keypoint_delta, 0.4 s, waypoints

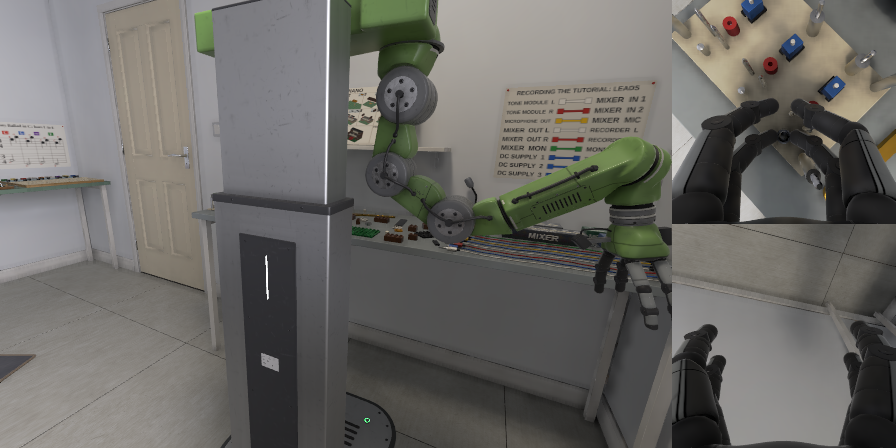R 554 266 521, 18 98 -9, 23 5 97, 126, tips 18 -74 147, 18 74 147, -18 74 147, -18 -74 147. L -450 280 1470, -16 87 47, 95 0 32, 11, tips 19 14 147, 18 -13 147, -18 -14 147, -18 14 146. Base. Camera 1107, 1 24 97, 100 -2 0

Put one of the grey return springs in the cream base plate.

R500500500500500500500500500i500500500m500500500r500500500 L500501500513500503487500495t500508500i500494500m500499497r500500498 B500500500
